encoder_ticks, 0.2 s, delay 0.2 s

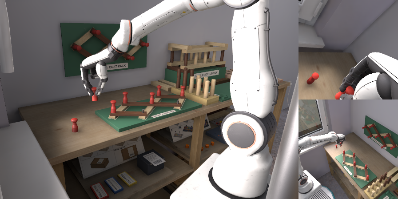R joints 1 4 109 18 31 -53, 667 47 154, 14 -7 -99, 91 39 10, 3, tips 22 53 176, 34 76 178, 9 79 179, -14 57 83, -30 58 74. Torso joints 371. Base. Camera -72 601 444, 59 -74 -34, -77 -63 3
2060,2096,3294,2254,2397,1441,3,22,53,176,34,76,178,9,79,179,-14,57,83,-30,58,74,371,0,0,2048

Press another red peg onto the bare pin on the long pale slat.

2166,2000,3394,2306,2430,1322,0,23,74,169,32,67,175,8,66,172,-14,59,81,-30,59,72,371,0,0,2048
